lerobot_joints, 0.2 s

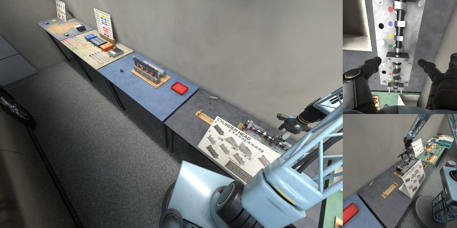R joints 25 35 -8 111 8 35 -18, 592 -315 196, 1 0 -100, 94 -34 1, 98, tips 0 -62 176, 30 125 157, 0 60 178, -30 123 158. Torso joints 638. Base. Camera 8 228 938, 54 20 -82, 35 -94 0
{"j1.pos": 24.7, "j2.pos": 34.5, "j3.pos": -7.6, "j4.pos": 110.8, "j5.pos": 8.1, "j6.pos": 34.7, "j7.pos": -17.8, "grip.pos": 65, "thumb_x.pos": 0.0, "thumb_y.pos": -61.8, "thumb_z.pos": 176.0, "index_x.pos": 30.3, "index_y.pos": 124.5, "index_z.pos": 156.9, "middle_x.pos": 0.0, "middle_y.pos": 59.7, "middle_z.pos": 177.9, "ring_x.pos": -30.3, "ring_y.pos": 123.2, "ring_z.pos": 158.4, "t1.pos": 637.6, "forward.pos": 0.0, "left.pos": 0.0, "turn_left.pos": 0.0}

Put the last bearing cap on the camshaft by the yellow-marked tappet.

{"j1.pos": 21.0, "j2.pos": 33.4, "j3.pos": -6.5, "j4.pos": 109.0, "j5.pos": 5.8, "j6.pos": 37.8, "j7.pos": -18.2, "grip.pos": 66, "thumb_x.pos": 0.0, "thumb_y.pos": -62.9, "thumb_z.pos": 175.9, "index_x.pos": 30.3, "index_y.pos": 123.7, "index_z.pos": 157.6, "middle_x.pos": 0.0, "middle_y.pos": 60.5, "middle_z.pos": 177.9, "ring_x.pos": -30.3, "ring_y.pos": 125.1, "ring_z.pos": 157.1, "t1.pos": 637.5, "forward.pos": -0.1, "left.pos": 0.0, "turn_left.pos": 0.0}
